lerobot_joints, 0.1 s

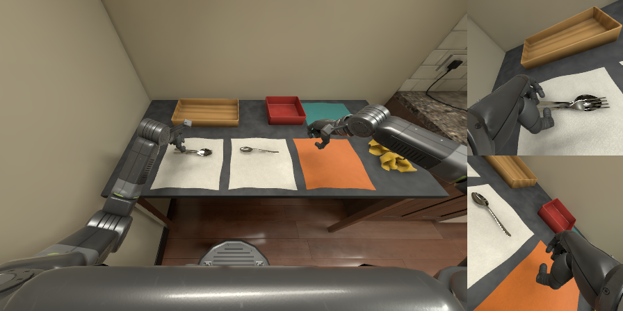R joints 63 68 -70 103 65 -52 24, 501 -329 113, 0 0 -100, 97 26 0, 15, tips 17 26 106, 17 68 108, 7 44 74, -10 40 66, -22 39 59. L joints 26 23 -18 102 18 -84 41, 526 223 58, 2 -20 -98, -96 -28 4, 14, tips 17 -27 106, 18 -68 108, 6 -43 74, -10 -40 66, -22 -39 59. Torso joints 368. Base. Head 0 53. Camera 68 -1 592, 60 0 -80, 0 -100 0
{"right_j1.pos": 62.9, "right_j2.pos": 67.9, "right_j3.pos": -70.5, "right_j4.pos": 102.7, "right_j5.pos": 64.7, "right_j6.pos": -51.6, "right_j7.pos": 23.9, "right_grip.pos": 15, "right_thumb_x.pos": 16.9, "right_thumb_y.pos": 26.1, "right_thumb_z.pos": 106.2, "right_index_x.pos": 17.0, "right_index_y.pos": 68.2, "right_index_z.pos": 108.1, "right_middle_x.pos": 6.7, "right_middle_y.pos": 43.5, "right_middle_z.pos": 73.8, "right_ring_x.pos": -10.1, "right_ring_y.pos": 40.0, "right_ring_z.pos": 66.4, "right_little_x.pos": -21.5, "right_little_y.pos": 39.4, "right_little_z.pos": 59.5, "left_j1.pos": 26.0, "left_j2.pos": 23.4, "left_j3.pos": -17.8, "left_j4.pos": 101.7, "left_j5.pos": 18.0, "left_j6.pos": -84.3, "left_j7.pos": 40.9, "left_grip.pos": 14, "left_thumb_x.pos": 17.3, "left_thumb_y.pos": -26.8, "left_thumb_z.pos": 106.2, "left_index_x.pos": 17.6, "left_index_y.pos": -67.6, "left_index_z.pos": 108.1, "left_middle_x.pos": 5.9, "left_middle_y.pos": -43.5, "left_middle_z.pos": 74.2, "left_ring_x.pos": -10.0, "left_ring_y.pos": -40.1, "left_ring_z.pos": 65.7, "left_little_x.pos": -21.6, "left_little_y.pos": -39.1, "left_little_z.pos": 59.1, "t1.pos": 368.3, "forward.pos": 0.0, "left.pos": 0.0, "turn_left.pos": 0.0, "pan.pos": 0.0, "tilt.pos": 52.6}

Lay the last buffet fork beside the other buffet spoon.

{"right_j1.pos": 62.9, "right_j2.pos": 67.9, "right_j3.pos": -70.5, "right_j4.pos": 102.7, "right_j5.pos": 64.7, "right_j6.pos": -51.6, "right_j7.pos": 24.0, "right_grip.pos": 15, "right_thumb_x.pos": 16.6, "right_thumb_y.pos": 26.0, "right_thumb_z.pos": 106.3, "right_index_x.pos": 16.9, "right_index_y.pos": 68.3, "right_index_z.pos": 108.1, "right_middle_x.pos": 6.7, "right_middle_y.pos": 43.6, "right_middle_z.pos": 73.5, "right_ring_x.pos": -10.2, "right_ring_y.pos": 40.0, "right_ring_z.pos": 65.9, "right_little_x.pos": -21.3, "right_little_y.pos": 39.4, "right_little_z.pos": 59.6, "left_j1.pos": 25.7, "left_j2.pos": 23.9, "left_j3.pos": -16.8, "left_j4.pos": 103.6, "left_j5.pos": 13.3, "left_j6.pos": -90.1, "left_j7.pos": 46.3, "left_grip.pos": 15, "left_thumb_x.pos": 17.4, "left_thumb_y.pos": -26.7, "left_thumb_z.pos": 106.2, "left_index_x.pos": 17.6, "left_index_y.pos": -67.6, "left_index_z.pos": 108.1, "left_middle_x.pos": 5.9, "left_middle_y.pos": -43.5, "left_middle_z.pos": 74.4, "left_ring_x.pos": -10.1, "left_ring_y.pos": -40.1, "left_ring_z.pos": 65.8, "left_little_x.pos": -21.5, "left_little_y.pos": -39.1, "left_little_z.pos": 59.1, "t1.pos": 368.3, "forward.pos": 0.1, "left.pos": 0.1, "turn_left.pos": 0.0, "pan.pos": 0.0, "tilt.pos": 52.6}
